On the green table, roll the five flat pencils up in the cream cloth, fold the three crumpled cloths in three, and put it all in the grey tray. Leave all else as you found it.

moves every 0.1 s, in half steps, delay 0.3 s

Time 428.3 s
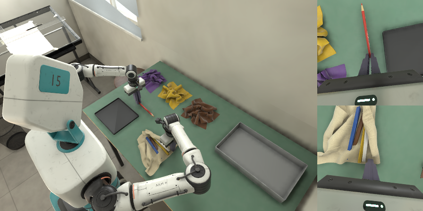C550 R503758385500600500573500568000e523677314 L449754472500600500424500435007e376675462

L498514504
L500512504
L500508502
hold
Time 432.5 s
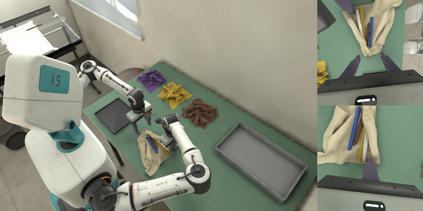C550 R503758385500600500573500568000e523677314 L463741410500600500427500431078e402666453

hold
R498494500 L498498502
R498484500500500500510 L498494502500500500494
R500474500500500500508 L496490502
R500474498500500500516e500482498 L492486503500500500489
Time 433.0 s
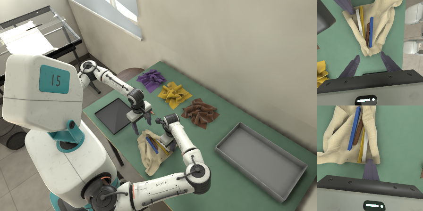C550 R503758385500600500573500568000e523677314 L463741410500600500427500431081e402666453

R493480495e500480496 L491484505
R485486494500500500528e500490498 L491482505500500500495
R479490490e500494498 L491482505
R473492489500500500511e500492498 L493480507500500500496
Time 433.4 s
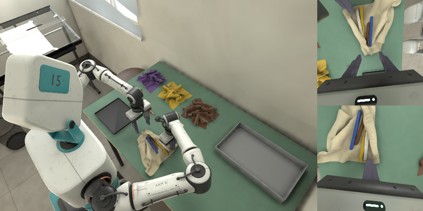C550 R503754385500600500573500568000e523674314 L462739411500600500427500431070e400665454

R475494489e500496498 L491484505
R479496492 L493486505
R487500493 L495490505
R494504497 L496494502
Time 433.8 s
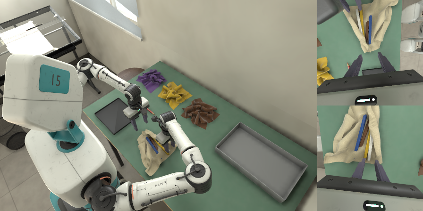C550 R498751383500600500573500568036e523672313 L460734412500600500427500431061e398663454

L498496500
R498502500 L500498500
hold
hold
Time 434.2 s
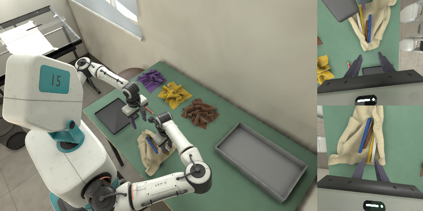C550 R495750382500600500573500568036e523672313 L459732413500600500427500431061e396662455

R500506502
R500514502500502500500
R498522504500504500500
R499526506500504500500
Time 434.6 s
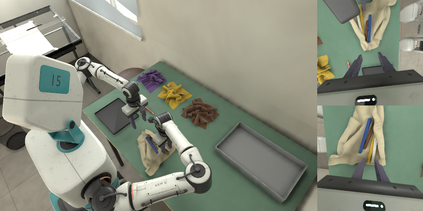C550 R495751382500600500573500568036e523672313 L458732413500600500427500431061e396662455

R499524506
R500516504500502500500
R500508502
hold
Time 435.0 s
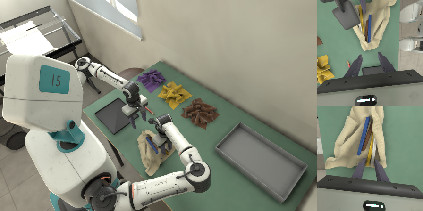C550 R495756383500600500575500567036e523674315 L458732413500600500427500431061e396662455

hold
hold
R500500500500500500495
hold
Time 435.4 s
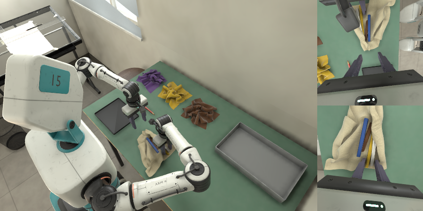C550 R495757384500600500575500566036e523675316 L458732413500600500427500431061e396662455

hold
R500500500500500500495
hold
R500500500500500500495
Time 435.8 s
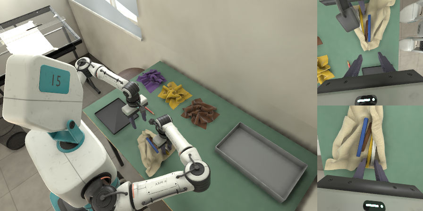C550 R495757383500600500575500566031e523675316 L458732413500600500427500431061e396662455

hold
R500502498500500500495
hold
R500500500
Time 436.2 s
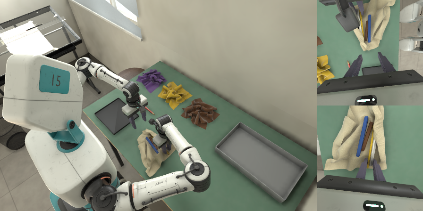C550 R495757384500600500575500566021e523675316 L458732413500600500427500431061e396662455

hold
R500500500500500500495
hold
hold
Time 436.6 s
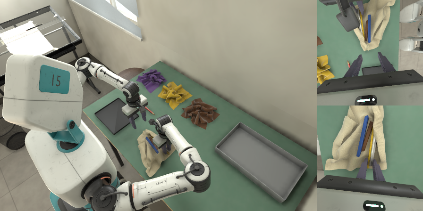C550 R495757383500600500575500566019e523675315 L458732413500600500427500431061e396662455

R500496500
R500492502
R502486502
R504482503
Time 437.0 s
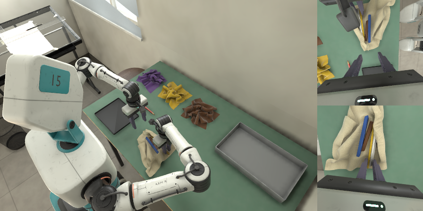C550 R495757383500600500575500566019e523675315 L458732413500600500427500431061e396662455

R506478503
R504476503
R504478503
R508480503
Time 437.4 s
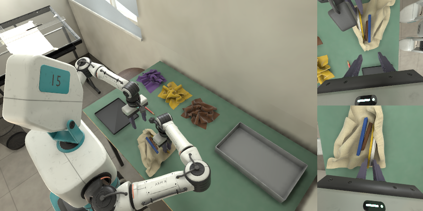C550 R495754384500600500575500566019e523674315 L458732413500600500427500431061e396662455

R511482505
R513484507
R519484508
R523484509
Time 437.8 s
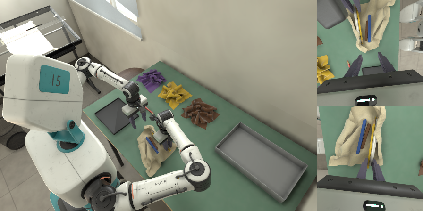C550 R496750384500600500575500566019e523672315 L458732413500600500427500431061e396662455

R525488507
R527494505
R532496500
R539498493
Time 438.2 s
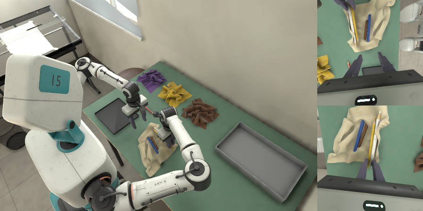C550 R501746386500600500575500566019e523671315 L458732413500600500427500431061e396662455

R548500484
R556502477
R555502475500500500495
R550500476
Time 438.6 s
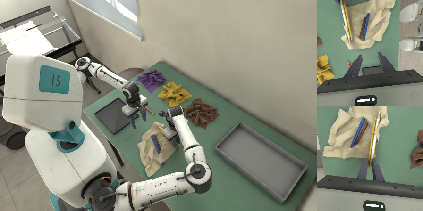C550 R509745386500600500575500566016e523671313 L458732413500600500427500431061e396662455

R532500484
R513500494
hold
R500500500
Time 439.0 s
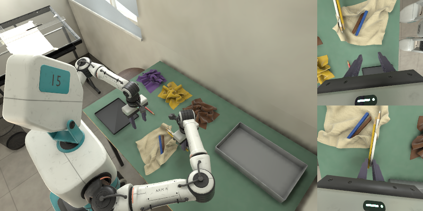C550 R520745380500600500575500566016e524672306 L458732413500600500427500431061e396662455

hold
hold
hold
hold
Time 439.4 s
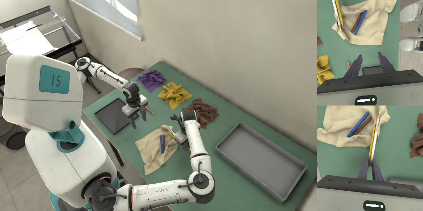C550 R521745380500600500575500566015e525672305 L458732413500600500427500431061e396662455

hold
R500500500500500500505
hold
hold
hold
